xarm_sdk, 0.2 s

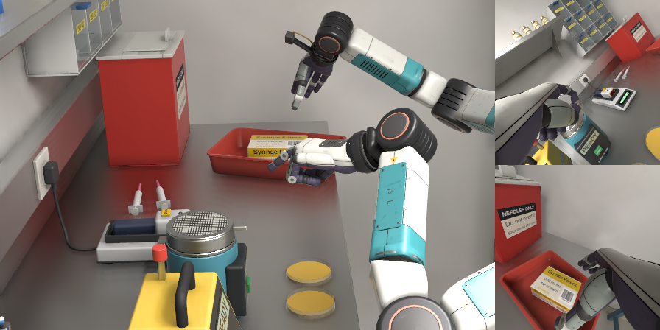R 481 -658 1090, 38 0 -93, -3 -100 -1, 93, tips 15 -10 122, 21 103 119, 4 105 123, -13 106 120, -28 101 98. L 487 -35 1115, 44 -18 -88, -79 38 -47, 0, tips 33 -78 94, 29 -110 116, 5 -29 74, -8 -26 68, -19 -28 64. Camera 497 1218 1655, 5 -93 -36, -100 -4 -4
right.set_servo_cartesian([480.9, -657.8, 1090.0, -179.5, -22.2, -2.0])
right.set_gripper_position(850)
right.move_thumb(15.1, -9.7, 122.0)
right.move_index(21.5, 103.4, 119.1)
right.move_middle(4.1, 105.1, 122.7)
right.move_ring(-12.9, 105.7, 119.6)
right.move_little(-28.1, 101.4, 98.5)
left.set_servo_cartesian([486.6, -35.1, 1115.2, -151.7, 1.2, -115.0])
left.set_gripper_position(0)
left.move_thumb(32.8, -78.3, 94.1)
left.move_index(29.1, -110.1, 115.6)
left.move_middle(5.4, -29.3, 74.1)
left.move_ring(-8.1, -25.9, 68.4)
left.move_little(-19.1, -28.2, 64.3)

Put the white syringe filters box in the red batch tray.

finish()
